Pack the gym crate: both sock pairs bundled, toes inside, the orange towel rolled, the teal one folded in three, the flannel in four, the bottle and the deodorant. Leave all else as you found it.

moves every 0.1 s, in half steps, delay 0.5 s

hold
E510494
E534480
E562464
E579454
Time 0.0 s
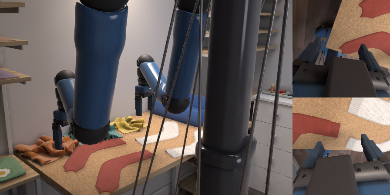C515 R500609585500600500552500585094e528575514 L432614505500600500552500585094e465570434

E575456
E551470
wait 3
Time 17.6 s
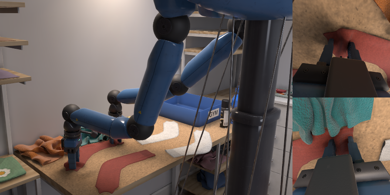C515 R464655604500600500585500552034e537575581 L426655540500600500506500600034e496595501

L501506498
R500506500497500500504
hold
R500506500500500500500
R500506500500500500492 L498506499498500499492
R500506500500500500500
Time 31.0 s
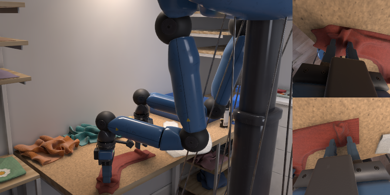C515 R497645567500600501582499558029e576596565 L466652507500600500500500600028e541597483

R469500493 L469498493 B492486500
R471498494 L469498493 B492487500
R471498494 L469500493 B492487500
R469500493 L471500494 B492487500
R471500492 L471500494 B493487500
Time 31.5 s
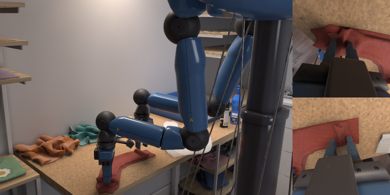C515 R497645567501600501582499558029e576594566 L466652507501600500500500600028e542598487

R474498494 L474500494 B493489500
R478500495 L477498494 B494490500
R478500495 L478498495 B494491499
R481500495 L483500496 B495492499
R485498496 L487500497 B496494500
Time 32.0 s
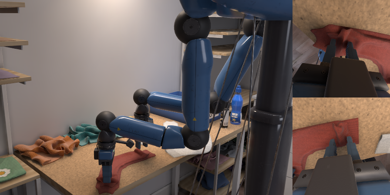C515 R497645567501600501582499558029e576591567 L466652507500600500500500600028e543599491

R491500498 L490500497 B497495501
R493500499 L493500497
B499499500
hold
hold
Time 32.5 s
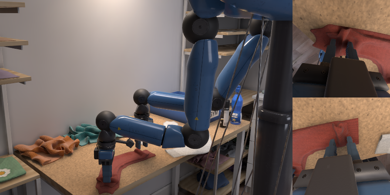C515 R497645567500600501582499558029e577588568 L466652508500600500500500600028e544599494

hold
hold
R511494512500500500503 L501498498500500500505
R524490525500500500509 L502496494500500500515
R537484537 L503494490
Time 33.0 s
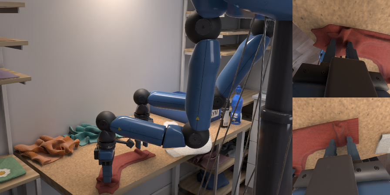C515 R497645567500600501582499558029e577587568 L466652507500600500500500600028e544599494

R546482548500502500511 L503492490502500501525
R552482553 L503494490
R554484554500500500506 L503496490503500500510
R552488553 L502498491
R551490552500500500504
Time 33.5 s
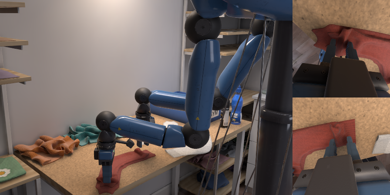C515 R499643570500600501582499558033e579588569 L466651507500600500500500600028e544599494

R552492553 L501502496
R552492553500502500505 L501504496502500501500
R554494554 L503508497
R552496550 L501512498503500500500
R542498540 L501512498
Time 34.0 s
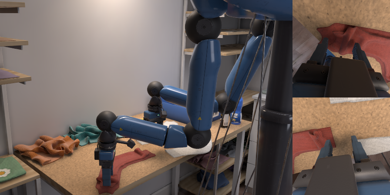C515 R513639584500600500582500557050e591594573 L467650504500600502500498600063e545599494

R530498530 L500510500
R516500515 L500506500
R503500505
hold
hold
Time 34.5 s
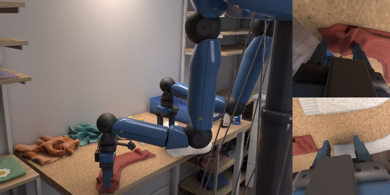C515 R527637598499600500582501557059e602597575 L467652503500600503500497600063e546599494

hold
L500500500
L500502500
L500504500
hold
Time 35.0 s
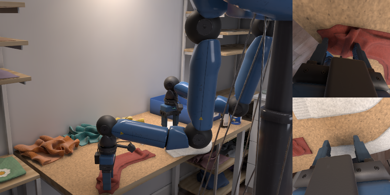C515 R531637602500600500582500557059e605597576 L467653503500600503500497600063e546599494

L500502500
L500504500
L500506500
L502506501500500500493
L500504503
L501504506500500500485
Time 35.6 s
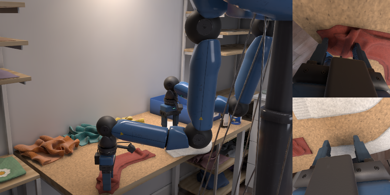C515 R531637602500600500582500557059e605597576 L467654503500600503500497600063e546599494

R500500500 L500504510
L501504508500500500490
L502504510501500498490
L501504508500500500490
L501504508
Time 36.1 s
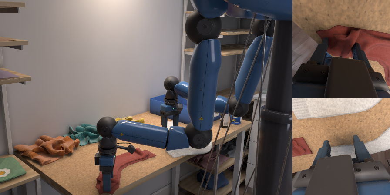C515 R531637602499600500582500557059e605597576 L467655503500600503500497600055e546599494

L502504507498500499493
L501504508
L501504508500500500491
L500504510
L501504508500500500494
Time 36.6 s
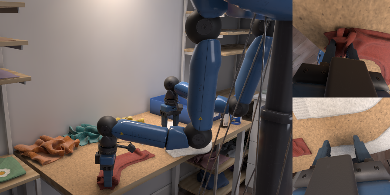C515 R532637602499600500582500557059e605597576 L467655506499600504500496600029e546599494

L501504508
L501504508
L500502510
L500502510
hold
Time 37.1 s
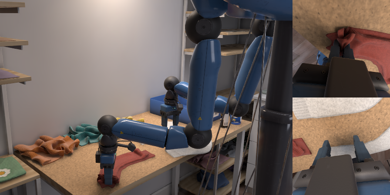C515 R532637602499600500582500557059e605597576 L467655508499600504500496600008e546599494

L502504504
hold
L502504501
hold
hold
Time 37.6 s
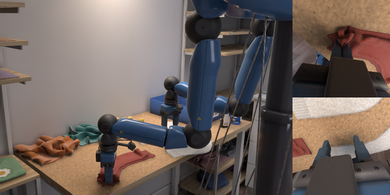C515 R531637602500600500582500557059e605597576 L467655510499600503500497600008e546599494

hold
R500498500 L502506501
R500490500e500490500 Le499492502
R500482500e500480500 Le499482502
R499474502e500472500 Le499472502
R500470500e500468500 Le499468502
R500466500e500464500 Le497464500
R500466500e500464500 Le497464500
R500468500e499468502 Le497468500
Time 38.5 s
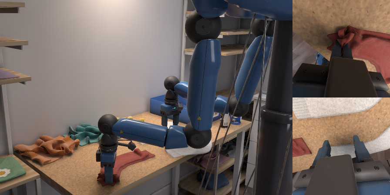C515 R532636602499600500582500557059e605597576 L467655510499600504500496600008e546599494

R500474500e499474502 L502504501e497474500
R498482499e499480502 Le497482500
R497490500e497490500
R499496502
hold
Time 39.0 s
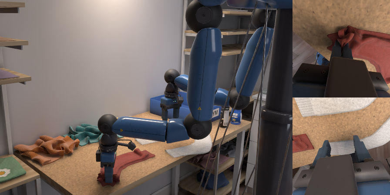C515 R532627602499600500582500557059e605588576 L467655510500600503500497600008e545590494

hold
L500498500
L500492503496500499500
L501484506490500500500
L501472508484500497500
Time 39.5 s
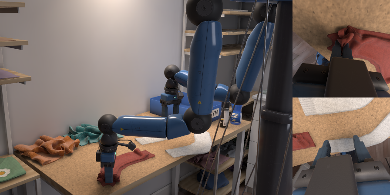C515 R531623602499600500582500557059e605584576 L467655510499600504500496600008e545586494

L500464513481500498500
L499464520479500501500
L500466526477500499500
L500472528477500499500
L502480533477500499500
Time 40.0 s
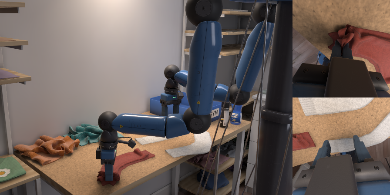C515 R531623602500600500582500557059e605584576 L467652511500600498500502600008e545586494

L501490534477500499500
L499498536476500498500
L499502536476500498500
L500502538474500500500
L499504536474500500500
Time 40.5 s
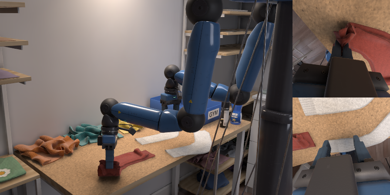C515 R531623602500600500582500557059e605584576 L467643517500597478500522597008e540586496

L500506531474500500500
L500510528474500500500
L500514528474500500500
L501520527474500500500
L501522524476500501500
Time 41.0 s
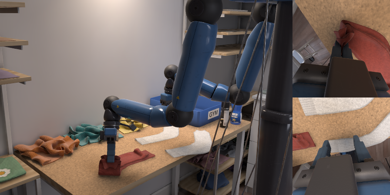C515 R531623602500600500582500557059e605584576 L467643527501589455500545589007e531584504

L500520518482500500500
L500516513487500500500
L501508506493500499500
hold
hold
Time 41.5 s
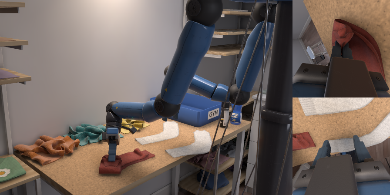C515 R531623602500600500582500557059e605584576 L467647535501575434500566575007e521579518

hold
hold
L500498500500500500505
L499496502500500500510
L500496503
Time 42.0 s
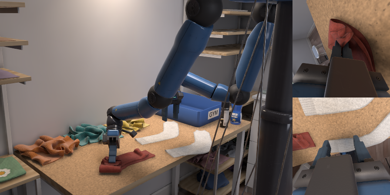C515 R531623602500600500582500557059e605584576 L467650537501569428500572569007e515574527

L500496503502502501516
L500496503
hold
hold
hold
hold
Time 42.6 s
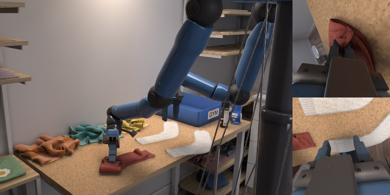C515 R531623602500600500582500557059e605584576 L467650537501569428500572569017e515574527

L500490513
L501482524502500501504
L500474528504498501500
L501470527507498501511
L500470516516500500500
L502470501524500499511
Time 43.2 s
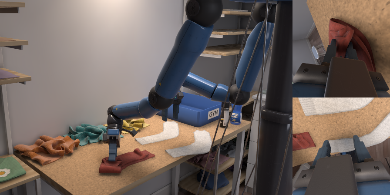C515 R531623602500600500582500557059e605584576 L467649538500570428500572570026e516575526

L499470492530500498500
L500472487531500500507
L501482483531500500500
L500490482530500501506
L499496479530500501500
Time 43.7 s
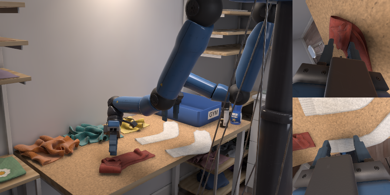C515 R531623602500600500582500557059e605584576 L467642544500576435499565576043e517575526

L500502474531500500505
L501504470530500498500
L501502464530500501505
L500502459530500501500
L501504457528500500503
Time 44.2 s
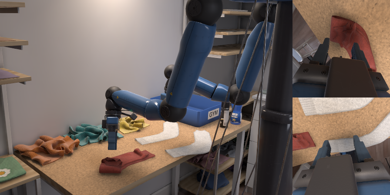C515 R531623602500600500582500557059e605584576 L467636540500592461500539592057e526582512

L501502464523500501500
L499502473517500501500
L499500486
L501500496
L500500500500500500500
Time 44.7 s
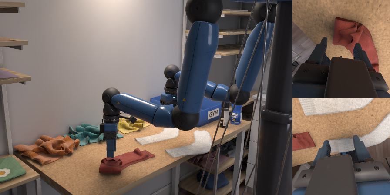C515 R531623602500600500582500557059e605584576 L467637531500599489500511599070e536585500

hold
L500500500500500500495
L499508502503500500500
L496516502507500498486
L493526502511500499500
L491534505514498501476
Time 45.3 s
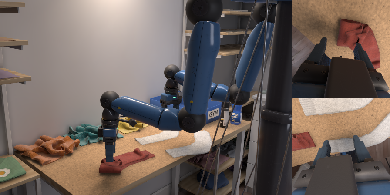C515 R531623602500600500582500557059e605584576 L467637526500600500500500600070e541586496

L493538505516498500500
L496536505514500499500
L497536503510500500500
L499536502506500502500
L502530501
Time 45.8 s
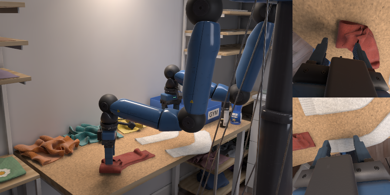C515 R531623602500600500582500557059e605584576 L466641526500600505500495600057e540586496

L503520500500500500497
L501510498
L500504500
hold
hold
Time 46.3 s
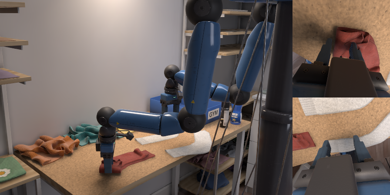C515 R531623602500600500582500557059e605584576 L465651528500599516499484599046e541586495

hold
hold
hold
hold
hold
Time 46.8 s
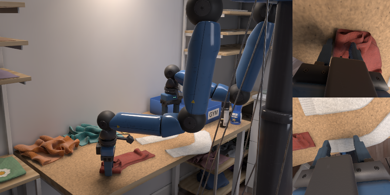C515 R531623602499600500582500557059e605584576 L465654528500599516499484599043e540586496

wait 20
L500502500504502501491
L502502501510502500485
L502502501511500499500
L502502501511500499480
L502502501511500499500
L502502501511500499494
L502502501513500500500
L501502498513500500496
L501502498511500499500
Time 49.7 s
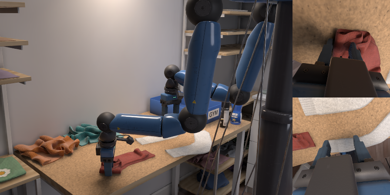C515 R531623602499600500582500557059e605584576 L465654528500597522500478597035e541586495

L503504500510500500492
L502502501508500499492
L503504500506500499495
L501504498503500500495
hold
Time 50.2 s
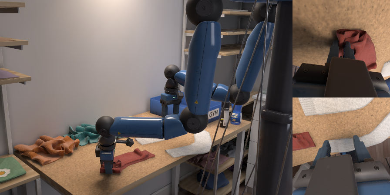C515 R531623602499600500582500557059e605584576 L465654529500594533500467594016e542586495

hold
hold
hold
hold
hold
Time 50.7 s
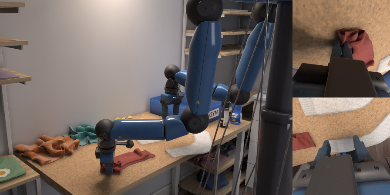C515 R532623602499600500582500557059e605584576 L465653529500591541500459591008e543586494

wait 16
L502494501493502499500
L503482503486506499500
L505472507480510499500
L506466512476510501500
L506468515475512503500
L507472516475516503500
L507476516473518504500
L508480519475518505500
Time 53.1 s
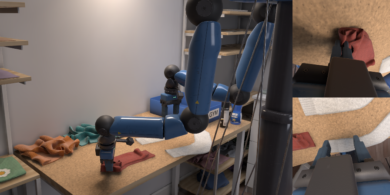C515 R531623602500600500582500557059e605584576 L465651529501594535502465594007e543586495

L506482521475518505500
L508484519475516505500
L510488519476516504500
L510490519475518505500
L509494520477520507500
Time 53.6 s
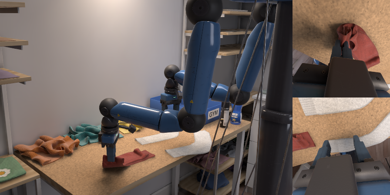C515 R531623602500600500582500557059e605584576 L467643533501599510517490598007e540586496

L512498520478520508500
L512500520478520511500
L512500520480520512500
L512502520480520512500
L514502521478520511500
